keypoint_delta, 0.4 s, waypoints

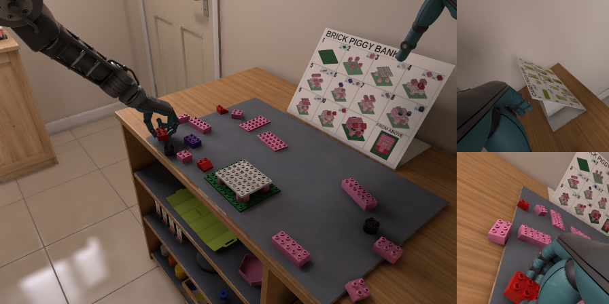R -209 576 926, 1 100 0, 93 -1 36, 26, tips 15 26 124, 23 67 125, 6 67 125, -10 40 63. L 313 207 515, 0 100 0, -60 0 80, 96, tips 15 12 123, 21 -106 124, 4 -106 125, -13 -107 122. Base. Camera 614, -1 58 82, 100 1 0

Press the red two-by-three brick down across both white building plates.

R534459469514501503485501495t503527491i498486496m500486494r500501495 L500500500 B500500500
